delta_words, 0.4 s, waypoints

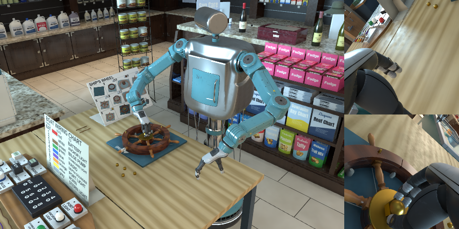R -179 922 1526, 0 100 0, 48 0 -88, 24, tips 14 28 124, 22 67 126, 4 66 125. L 144 871 1082, 0 100 0, 97 0 24, 96, tips 15 11 123, 21 -104 125, 4 -104 125. Base. Camera 991, -1 47 88, 100 3 0

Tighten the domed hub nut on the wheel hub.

R down 1 cw 50 close 15t503517495i499488497m500494498 L right 0 tipaway 0t500500500i500499500m500500500
